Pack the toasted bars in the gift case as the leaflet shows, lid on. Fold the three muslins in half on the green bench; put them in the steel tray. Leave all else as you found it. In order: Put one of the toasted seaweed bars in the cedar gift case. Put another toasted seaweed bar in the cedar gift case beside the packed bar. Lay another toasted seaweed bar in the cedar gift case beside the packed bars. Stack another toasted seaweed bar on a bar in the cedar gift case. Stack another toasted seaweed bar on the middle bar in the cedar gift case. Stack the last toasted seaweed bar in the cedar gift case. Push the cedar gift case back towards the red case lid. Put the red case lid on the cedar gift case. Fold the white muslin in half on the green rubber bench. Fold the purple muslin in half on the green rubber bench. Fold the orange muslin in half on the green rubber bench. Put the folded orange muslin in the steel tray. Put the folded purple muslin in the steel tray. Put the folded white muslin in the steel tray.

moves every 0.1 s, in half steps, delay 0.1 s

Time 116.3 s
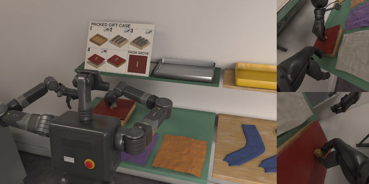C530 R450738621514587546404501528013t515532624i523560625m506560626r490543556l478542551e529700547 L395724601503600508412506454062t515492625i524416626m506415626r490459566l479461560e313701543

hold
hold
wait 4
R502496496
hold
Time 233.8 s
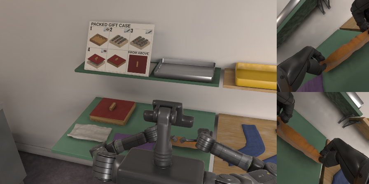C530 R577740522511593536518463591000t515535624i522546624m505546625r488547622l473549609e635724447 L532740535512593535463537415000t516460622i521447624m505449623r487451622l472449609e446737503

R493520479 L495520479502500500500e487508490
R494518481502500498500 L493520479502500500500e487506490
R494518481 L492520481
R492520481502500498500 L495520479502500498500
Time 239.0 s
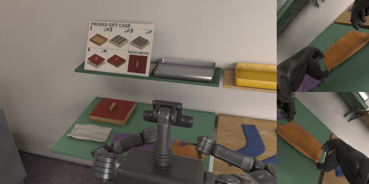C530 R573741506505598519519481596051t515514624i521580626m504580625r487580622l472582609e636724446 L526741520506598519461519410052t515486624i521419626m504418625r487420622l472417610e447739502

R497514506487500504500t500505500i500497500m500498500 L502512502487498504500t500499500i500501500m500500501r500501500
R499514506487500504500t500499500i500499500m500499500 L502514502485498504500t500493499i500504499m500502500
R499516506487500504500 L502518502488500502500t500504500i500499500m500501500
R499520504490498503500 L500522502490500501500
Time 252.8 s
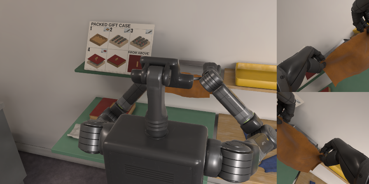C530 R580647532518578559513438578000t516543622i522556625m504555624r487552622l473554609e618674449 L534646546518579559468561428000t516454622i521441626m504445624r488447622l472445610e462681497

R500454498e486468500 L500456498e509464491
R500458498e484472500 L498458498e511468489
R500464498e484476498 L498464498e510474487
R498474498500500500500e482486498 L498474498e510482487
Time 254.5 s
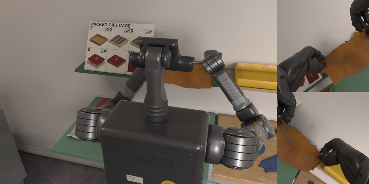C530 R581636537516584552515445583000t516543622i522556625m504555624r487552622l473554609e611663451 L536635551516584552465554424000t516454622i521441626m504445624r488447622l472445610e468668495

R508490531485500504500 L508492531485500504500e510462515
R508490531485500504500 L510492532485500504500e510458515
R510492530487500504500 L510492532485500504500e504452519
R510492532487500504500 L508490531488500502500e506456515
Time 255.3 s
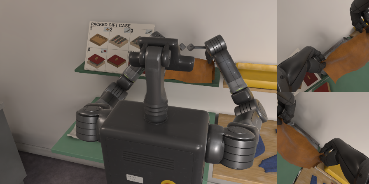C530 R585634550511593535517464592000t516543622i522556625m504555624r487552622l473554609e606651460 L540634564510593535462536415000t516454622i521441626m504445624r488447622l472445610e471650502

R507492525490500503500 L505494525490500503500e513464506
R506492519492500501500 L506494517492502503500e518474502
R503494510496500501500 L503494508
L502494502498500500500
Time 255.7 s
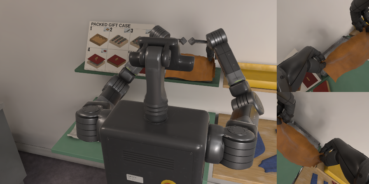C530 R587633555509596528518471594000t516543622i522556625m504555624r487552622l473554609e603644463 L542633569508596528461529413000t516454622i521441626m504445624r488447622l472445610e473642503

hold
hold
hold
hold
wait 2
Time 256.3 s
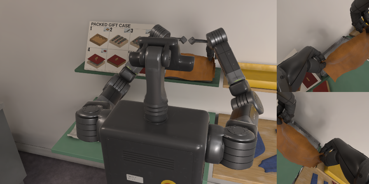C530 R587633555509596528518471594000t516543622i522556625m504555624r487552622l473554609e603644463 L542633569508596528461529412000t516454622i521441626m504445624r488447622l472445610e474641503

B503501500
B512505500
B524510500
R499502508498500500500 B536515500
B544518500
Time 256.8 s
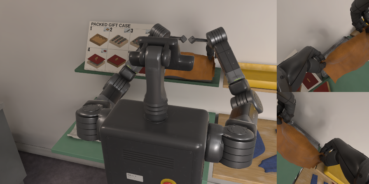C530 R587632558509595529518470594000t516543622i522556625m504555624r487552622l473554609e602644468 L542632572508596528461529413000t516454622i521441626m504445624r488447622l472445610e474641508

B547520500
R498500504 B545519500
B539516500
B528511500
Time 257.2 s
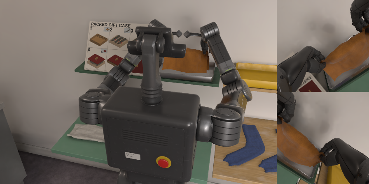C530 R585634582509596527518472594000t516543622i522556625m504555624r487552622l473554609e600644488 L539634596508596527461528412000t516454622i521441626m504445624r488447622l472445610e472641528

B514506500
hold
hold
hold
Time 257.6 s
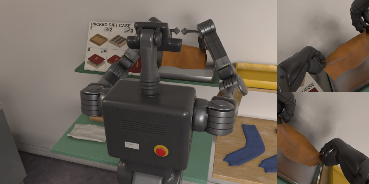C530 R584633589509596527518472594000t516543622i522556625m504555624r487552622l473554609e600644496 L539633603509596527461529412000t516454622i521441626m504445624r488447622l472445610e471642537

hold
hold
hold
hold
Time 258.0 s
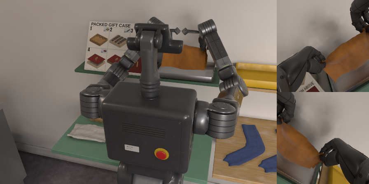C530 R584633588509596527518471594000t516543622i522556625m504555624r487552622l473554609e599644496 L539633602508596528461529412000t516454622i521441626m504445624r488447622l472445610e471641536

hold
hold
hold
hold
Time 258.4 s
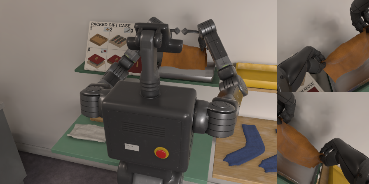C530 R584633588509596527518471594000t516543622i522556625m504555624r487552622l473554609e599644496 L539633602508596528461529412000t516454622i521441626m504445624r488447622l472445610e471641536

hold
hold
hold
hold
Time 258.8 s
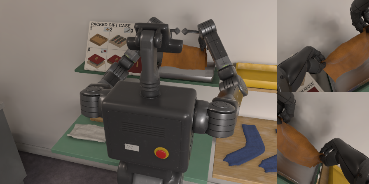C530 R584633588509596527518471594000t516543622i522556625m504555624r487552622l473554609e599644496 L539633602508596527461529412000t516454622i521441626m504445624r488447622l472445610e471641536

hold
R500498500 L500498500
R501498506502500498500 L501498506502500498500
R504500513504500499500 L504500513504500499500
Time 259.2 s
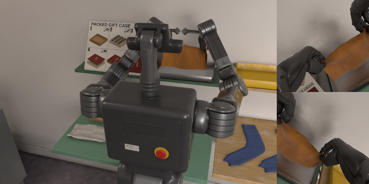C530 R584633589509596527518471594000t516543622i522556625m504555624r487552622l473554609e599644496 L539633603508596528461529412000t516454622i521441626m504445624r488447622l472445610e471641536

R506500517506500499500 L506500517506500499500
R507500521508500499500 L507500521508500497500
R507500525510500497500 L507500525510500497500
R509502525510500497500 L509502525510500497500
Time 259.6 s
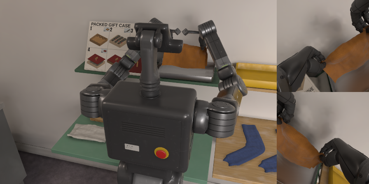C530 R585633593510594532518467593000t516543622i522556625m504555624r487552622l473554609e599644497 L540633607510594532462533414000t516454622i521441626m504445624r488447622l472445610e472641536

R509502525508500497500 L509502525508500497500
R509500525508500497500 L509500525508500497500
R509500527510500497500 L509500527510500497500
R509502525510500497500 L509502525510500497500
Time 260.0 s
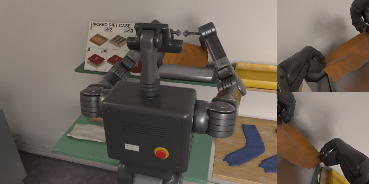C530 R587634599512592537517461591000t516543622i522556625m504555624r487552622l473554609e598644497 L542634613512592538462539416000t516454622i521441626m504445624r488447622l472445610e473642536

R507506525510500497500 L507506525508500497500
R507508523510500497500 L505508523509500495500
R507510523510500497500 L507510523511500495500
R507512521510500497500 L507514521511500495500
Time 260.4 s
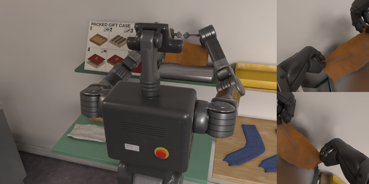C530 R589635605513589544516455588000t516543622i522556625m504555624r487552622l473554609e597644497 L544635619514589543464545419000t516454622i521441626m504445624r488447622l472445610e474642535

R506516519511500495500 L508516519512500498500
R506520517511500495500 L506520519512500498500
R506520517510500497500 L506520517510500497500
R504518517510500497500 L504518515508500497500
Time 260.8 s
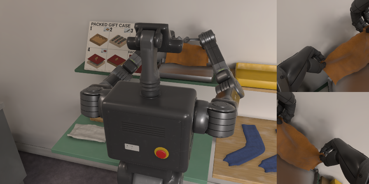C530 R591639609516585550515448584000t516543622i522556625m504555624r487552622l473554609e596647497 L546639624516585550464552422000t516454622i521441626m504445624r488447622l472445610e475645535

R504516513510500497500 L502516512508500497500
R503512508 L501512510508500497500
R501506504504500499500 L501506506
R500502502
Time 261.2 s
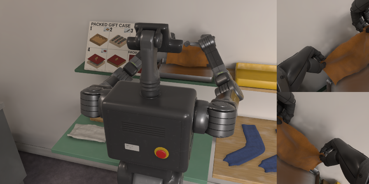C530 R592642613517582554514444581000t516543622i522556625m504555624r487552622l473554609e596650496 L547642627517582554465557425000t516454622i521441626m504445624r488447622l472445610e475648534

hold
hold
L498498498
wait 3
R499498494 L497498494
R497500490 L495500489
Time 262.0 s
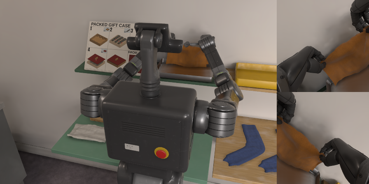C530 R592643613517582555514443581000t516543622i522556625m504555624r487552622l473554609e595650497 L547643627517582555466557425000t516454622i521441626m504445624r488447622l472445610e475648534

R496502483 L494504485498498500500
R492504481498500502500 L494506481
R493506477 L493508477498500502500
R491508475496502501500 L491510475496500501500
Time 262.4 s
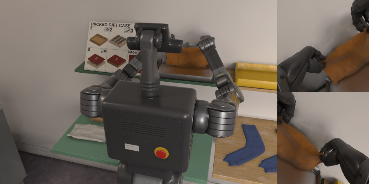C530 R591644611517582554514444581000t516543622i522556625m504555624r487552622l473554609e596652496 L546644625517582554466556425000t516454622i521441626m504445624r488447622l472445610e474650534

R491512475496502501500 L491512475494500501500
R491514477494500501500 L491512477494500501500
R493516477494500503500 L493514477494500501500
R493516477494500503500 L493516477494500501500
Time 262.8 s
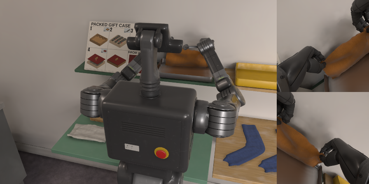C530 R590646606516584552515446583000t516543622i522556625m504555624r487552622l473554609e598656494 L545646620516584551466554423000t516454622i521441626m504445624r488447622l472445610e471653533

R495516477494500501500 L495516479494500503500
R495516479494500501500 L493516479494500503500
R493518479494500501500 L493518479494500503500e488506498
R493518479494500503500 L493518479494500501500
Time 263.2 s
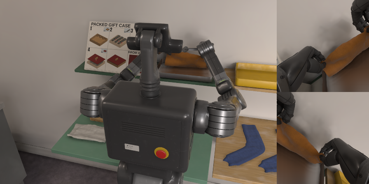C530 R589650602515586548516450585000t516543622i522556625m504555624r487552622l473554609e599658492 L543650616515587548465550421000t516454622i521441626m504445624r488447622l472445610e470656533

R493516479494500503500 L494518481494500501500
R494518481492500503500 L495518479494500501500
R494518481492500501500 L495518479492500503500
R494518481492498501500e509504495 L494518481492500503500
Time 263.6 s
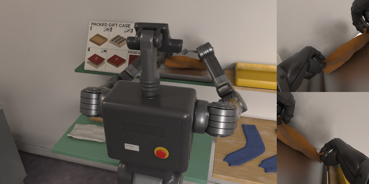C530 R587654598513589544517455587000t516543622i522556625m504555624r487552622l473554609e599661491 L542654613514589544464546419000t516454622i521441626m504445624r488447622l472445610e467658532

R494518481494498503500 L494518481492500503500
R496518481492500503500 L494520481492500503500
R492518481492500503500 L494518481492500503500
R492520481492500501500 L494520483492500501500
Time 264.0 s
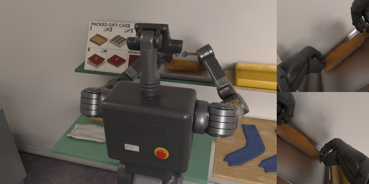C530 R586659595512591539517460590000t516543622i522556625m504555624r487552622l473554609e601662489 L541659609512592539463540416000t516454622i521441626m504445624r488447622l472445610e467660532

R494522481492500503500 L494520483492500501500
R496518483492500503500 L494520481494500503500
R496518483492500503500 L494518481494500503500
R494520483492500503500 L494520483492500503500
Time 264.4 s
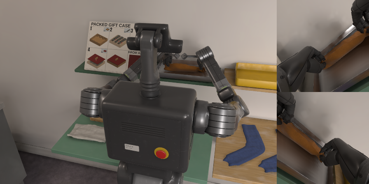C530 R585663592510594533518465592000t516543622i522556625m504555624r487552622l473554609e601664488 L540663606511594534463535414000t516454622i521441626m504445624r488447622l472445610e466662531

R494518483492500503500 L496518485490500503500
R496516485494500501500 L496516485492500503500
R497510490496500501500 L498510488
R499508492496500501500 L497506492496502499500
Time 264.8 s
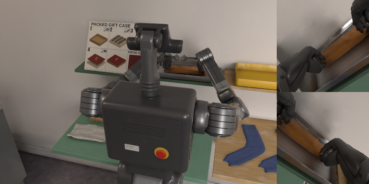C530 R584667589509595528518470594000t516543622i522556625m504555624r487552622l473554609e601666487 L539668603508596528462529412000t516454622i521441626m504445624r488447622l472445610e465664530

L499502496498500500500
L498500498
hold
hold
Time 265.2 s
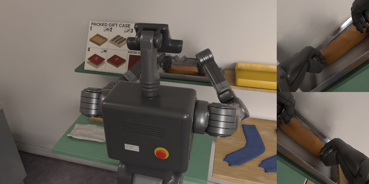C530 R584669588508596527519472594000t516543622i522556625m504555624r487552622l473554609e601666487 L539669602508596526462528412000t516454622i521441626m504445624r488447622l472445610e465664530

R498496498t501506497i499495498m501500500r500502500l499502500 L499496496t500494497i499508497m500499500r500498500l500498500
R497494496t500494501i499505500m500508501r500510501l499509501 L499494496t499507501i500498499m500492501r499490501l499492501
Rt499480503i499516501m500517502r500518500l499518501 L499494496t499522503i500487500m500483502r500485500l499484501
R499494494t500475503i500519501m500517501r500521500l500520500 L499494494500502500500t499527503i500483500m500483501r500483500l500481500
R499494494i500515501m500513501 L499492494t500522502m500487501l501486499
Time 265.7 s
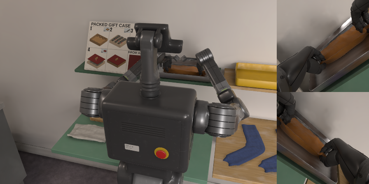C530 R584668588508596527519472594009t515538623i521561625m504562625r487561622l472563610e601666487 L539668602508596526462528412007t515460623i521439625m504437625r487439622l471438611e465664530

R499492494t500490500l501508499 L497492494r500490500l501492499
R497494494500500498500m500503500 L497492494m500497500l501496499
R499492494 L499494494
R499494494 L499494494
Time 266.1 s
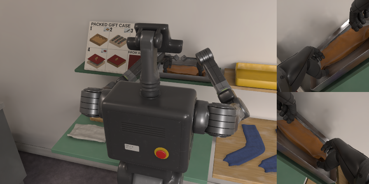C530 R583667587508596527519472594042t515518624i521575626m504575626r487576622l472577609e601666487 L539667601509596526461528412042t515482625i521425625m504425626r487425622l472423610e464664530

hold
R499496496 L499494496
hold
hold
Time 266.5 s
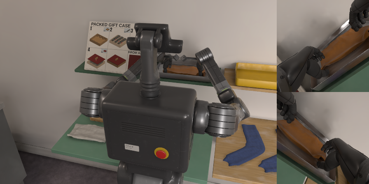C530 R583667586509596527518472594043t515518624i521575626m504576625r487576622l473578609e601666487 L538667600509596526461528412043t515482625i521425625m504424625r487423622l473422609e464664530

hold
R499494496t500498500i500502500m500502500r500503500l500502500 L498494498t500502500i500498500m500498500r500499500l500498500
R499490494t500497500i500503500m500503500r500504500l500504500 L497490496500500502500t500503500i500497500m500497500r500497500l500497500
R499482492t500497500l500503500 L497484492i500497500
R497478490 L496478487
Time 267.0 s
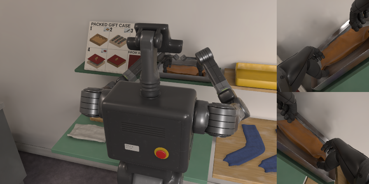C530 R583666586509596527518472594046t515517624i521577626m504577625r487578622l473580609e602666487 L538666600508596526461527412046t515484625i521423625m504422625r487422622l473420609e464664531

R496472485 L496472487
R496470485 L494468485
R496466485 L496468485
R496468485 L496468485502500498500
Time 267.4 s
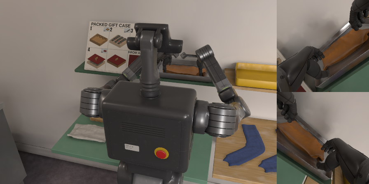C530 R583661584509596527518472594048t515515624i521578626m504579625r487579622l472581609e602664487 L537661598508596526461527412049t515485625i521422625m504421625r487421622l473419609e464662531

R496468483 L496470485
R494470483502500500500 L494470481e493488505
R495474479 L493474479502500500500
R493478477 L493476477
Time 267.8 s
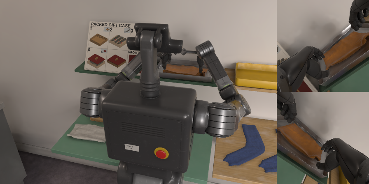C530 R582655581509596527518472594049t515515624i521578626m504579625r487579622l472581609e603662488 L537656595509596527461528412049t515485625i521421625m504421625r487421622l473419609e464660532

R493480473502500500500 L491482475
R491482473 L491482473
R492486469 L490486470502500500500
R490488468 L490488468
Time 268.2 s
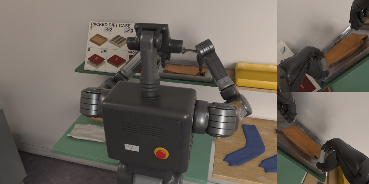C530 R581652577509595529518470594049t515515624i521578626m504579625r487579622l472581609e604663487 L535652591508596528461529412049t515485625i521421625m504421625r487421622l473419609e462659532

R492488471500500498500 L490490470
R493490475 L491490475
R495492479 L494490481
R496494485 L496492485
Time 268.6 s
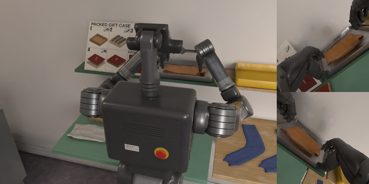C530 R579650571509595529518470594049t515515624i521578626m504579625r487579622l472581609e605663487 L533650585508595529462530413049t515485625i521421625m504421625r487421622l473419609e460660532

L497494492500500498500
R499496496502500500500
L500498498
R498498498
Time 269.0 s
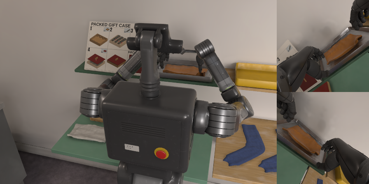C530 R579649570509595529518470594049t515515624i521578626m504579625r487579622l472581609e605664486 L533649584509595529462530413049t515485625i521421625m504421625r487421622l473419609e460661532

hold
hold
R500498502498500500500t500504500i500497500m500497500r500497500l500497500 L500498502t500496500i500503500m500503500r500503500l500503500
R503500506t500509500i500491500m500491500r500491500l500492500 L499500506500500502500t500490500i500508500m500508500r500509500l500508500
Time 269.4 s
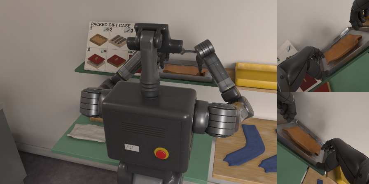C530 R579649570509595530518469593048t515515624i521578626m504579625r487579622l472581609e605664486 L533649584509595529462530413049t515485625i521422625m504421625r487421622l473419609e460661532

R506502513496500501500t500513500i500487500m500488500r500487500l500488500 L502502512498500502500t500487500i500512500m500512500r500513500l500512500
R508502519496500501500t500511500i500487500m500488500r500487500l500488500e501486506 L504502519496500501500t500488500i500512500m500512500r500513500l500512500
R511502526496500501500t500510500i500488500m500487500r500487499l500488500 L505504525494500501500t500488500i500512500m500512500r500513500l500512500
R512504530496500501500t500509500i500493500m500494500r500494499l500495500 L503504527494500501500t500497499i500502500m500501500r500505499l500506500
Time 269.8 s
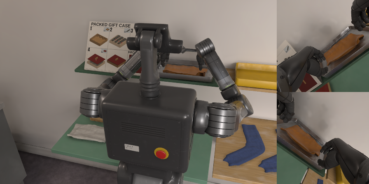C530 R580650573509596527518472594023t515528624i521565626m504566626r487566622l472568609e605662487 L534650587508596527461528412023t515472625i521434626m504434625r487434622l472432609e461660532

R512506530494498503500t500503500i500495500m500495500r500495500l500495500 L504506529494500501500t500492498i500505499m500502499r500505499l500505500
R512502530494500503500t500504500 L504504529494500501500t500497500i500504500m500504500
R512504530494500501500t500503499i500497499m500497499 L505506527494500503500t500495499i500504499m500503499r500502500
R510508530494500501500t500501500i500500499m500499500 L505508525494500503500t501491497i500505498m500503499
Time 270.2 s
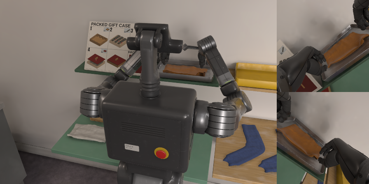C530 R583652579507597522519477595010t515534624i521558626m504559626r487559622l472562609e603659489 L535652593507597522461523411010t515465624i521440625m504439625r487441621l472438609e464657533

R511512526494500501500t500501500 L503512523496498501500t500501500i499500500m501500500
R511514524496500501500 L503514523496498501500t500497499i500502500m500502500
R509516523496500501500 L503516521496500501500t500493498i500504499m500503499
R507518523496500501500 L505516521496500501500t500503501i500500501m500501500
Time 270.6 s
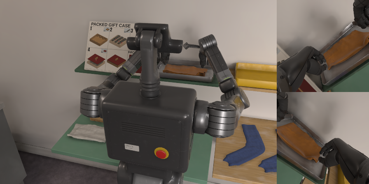C530 R585655585506598518519481596008t515535624i521558625m504559626r487559622l472561609e601656492 L535655598505598518461519410005t515461623i521443625m504440625r487441621l472439609e466655534

R507520521496500501500 L504518519496500499500t500502500i500499500
R508518517 L504516515498500500500t500497499i500502499m500501500
R505512511498500500500 L501510510498500500500t500504502i500499501m500500501
R501506504 L501506506i500498501
